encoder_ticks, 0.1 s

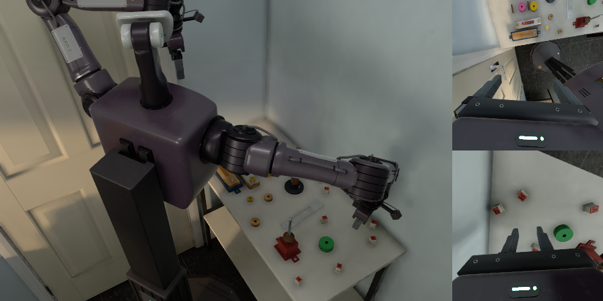R joints 66 75 -104 75 -50 10 11, 395 -512 83, 4 13 -99, -99 15 -2, 38. L joints -8 147 58 122 -76 65 122, 323 138 585, 0 0 -100, -70 -71 0, 110. Torso joints 902. Base. Camera -517 -565 1227, 61 39 -69, 50 -86 -5
2801,2907,861,2906,1483,2164,2172,38,1954,3716,2704,3431,1186,2786,3432,110,902,0,0,2048

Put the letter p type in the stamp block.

2756,2922,897,2904,1557,2161,2343,38,1954,3716,2704,3430,1186,2786,3431,110,902,0,0,2048
